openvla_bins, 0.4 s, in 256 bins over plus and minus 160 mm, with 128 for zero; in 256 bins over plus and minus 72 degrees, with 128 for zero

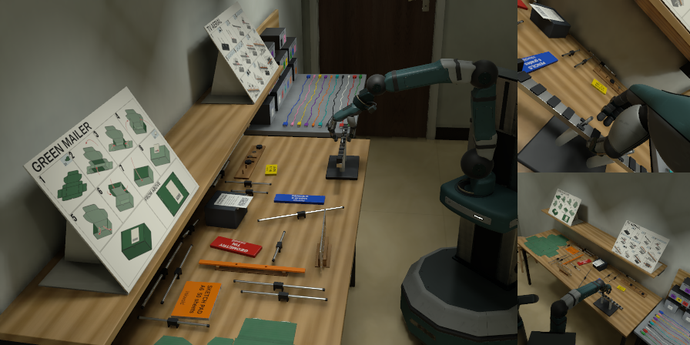R 314 -130 2162, 2 90 44, -98 -7 21, 32, tips 16 23 125, 21 70 126, 5 71 125. Base. Camera 1025, -7 -89 -45

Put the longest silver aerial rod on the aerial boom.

127 110 119 128 128 128 85 128 128 128 128 128 128 128 128 128 128 128 128
